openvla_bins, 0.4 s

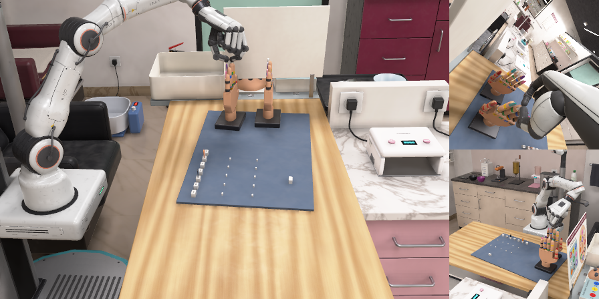R 16 -294 1684, 5 96 26, 94 4 -34, 0, tips 25 54 155, 28 76 157, 9 64 89, -15 61 80, -31 59 72. Base. Camera 823, -2 -86 -50

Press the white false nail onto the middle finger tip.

128 128 128 128 128 128 8 128 124 128 126 134 128 128 127 134 128 126 133 128 127 132 128 128 128
